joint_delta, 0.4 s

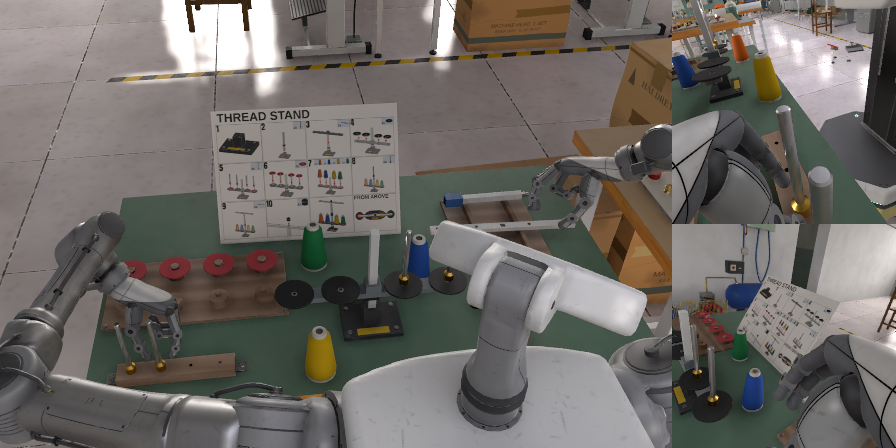R joints 72 95 -64 116 133 -43 -2, 562 -294 243, -17 45 -88, 82 56 14, 44, tips 14 21 134, 26 81 135, 7 81 136, -11 43 71. L joints 39 73 -35 87 125 -99 -60, 488 443 50, -42 -2 -91, 0 100 -2, 16, tips 15 -28 134, 16 -73 135, 7 -47 80, -11 -43 71. Torso joints 560. Base. Camera -358 210 1028, 76 -9 -64, -12 -99 -1

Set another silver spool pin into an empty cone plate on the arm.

R500500500500500500500501t500500500r500501499 L478505501517497517494492t500495499i500504499m500500499r500500499 B500500500
